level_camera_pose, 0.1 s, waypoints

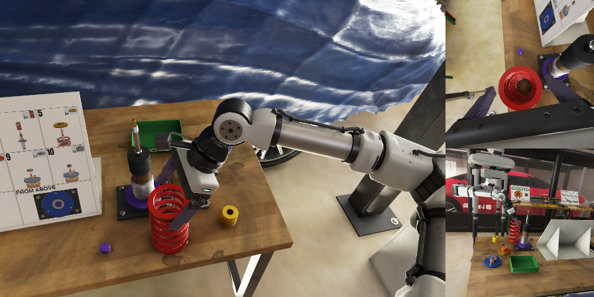R -54 546 360, -48 86 -17, -35 -1 94, 104. Camera 1446, 7 73 68, 99 -10 0
R487636340452586483465499594104

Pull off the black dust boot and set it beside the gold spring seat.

R489633341
